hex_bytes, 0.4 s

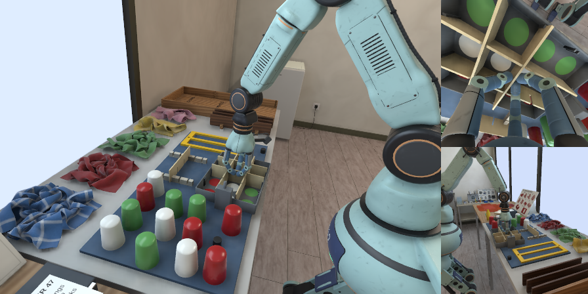R 94 470 717, 1 100 0, -33 0 -95, 7, tips 0 -12 146, 8 8 146, -9 7 145. Base. Camera 1331, 4 47 88, 100 -8 0

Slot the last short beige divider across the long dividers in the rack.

7F27FF748800800800E3C8007DE80F83A80A80D7D480880E800800800
